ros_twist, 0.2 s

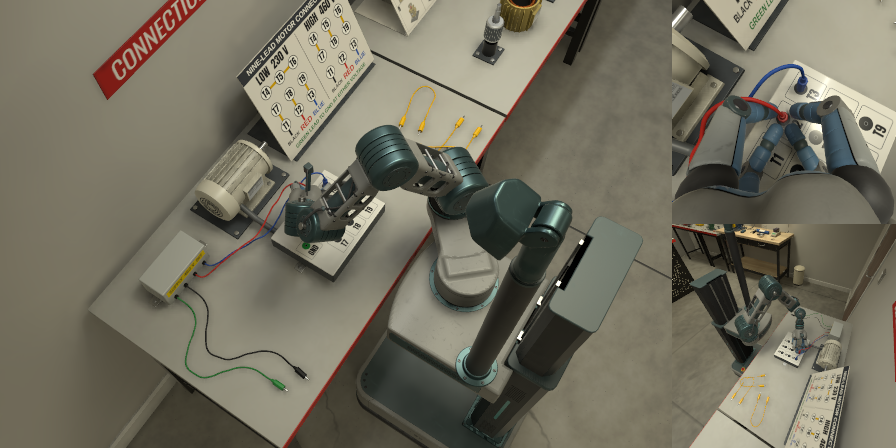R 484 -2 64, 30 -52 -80, -89 14 -43, 20, tips 0 -24 157, 24 0 157, 0 15 154, -15 0 153. Base. Camera -76 613 1539, 29 -36 -89, -83 -55 -5

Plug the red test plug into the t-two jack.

twist: {linear: {x: -0.009, y: 0.013, z: 0.023}, angular: {x: 0.00, y: 0.00, z: 0.00}}
gripper: {position: 0.040}
thumb: {thumb_x: 0.000, thumb_y: -0.011, thumb_z: 0.000}
index: {index_x: 0.007, index_y: 0.000, index_z: 0.002}
middle: {middle_x: 0.000, middle_y: 0.035, middle_z: 0.005}
ring: {ring_x: -0.032, ring_y: 0.000, ring_z: 0.006}
cmd_vel: {linear: {x: 0.000, y: 0.000}, angular: {z: 0.00}}
